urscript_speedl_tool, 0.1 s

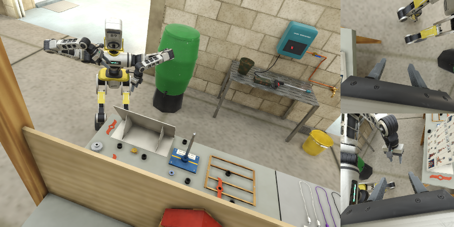R -306 826 1362, 73 68 7, 9 0 -100, 60. L -111 1025 1393, -14 99 6, 37 0 93, 60. Base. Camera 1169, 12 66 74, 98 -18 0

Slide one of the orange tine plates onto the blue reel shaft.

speedl(in_tool([0.000, 0.000, 0.000, 0.00, 0.00, 0.00]), a=5) # right
rq_move(116) # right
speedl(in_tool([-0.014, 0.024, 0.072, 0.14, 0.12, -0.68]), a=5) # left
rq_move(116) # left
set_base([0.000, 0.000, 0.00])
